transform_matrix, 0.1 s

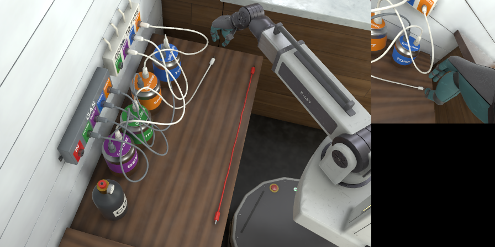R 645 -277 1015, -2 -1 -100, 97 -23 -2, 27, tips 15 26 122, 24 69 123, 7 69 123, -9 32 78, -19 32 70. Base. Camera 226 662 2155, 26 -42 -87, -85 -53 0
matrix: 0.227 0.974 -0.018 0.645 0.974 -0.227 -0.008 -0.277 -0.012 -0.015 -1.000 1.015; gripper: 0.027; thumb: 0.015 0.026 0.122; index: 0.024 0.069 0.123; middle: 0.007 0.069 0.123; ring: -0.009 0.032 0.078; little: -0.019 0.032 0.070
base: 0.000 0.000 0.000

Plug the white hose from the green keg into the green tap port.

matrix: 0.133 0.991 -0.022 0.654 0.991 -0.133 -0.024 -0.322 -0.026 -0.019 -0.999 0.964; index: 0.024 0.069 0.124; middle: 0.006 0.069 0.123; ring: -0.009 0.031 0.078; little: -0.017 0.032 0.070
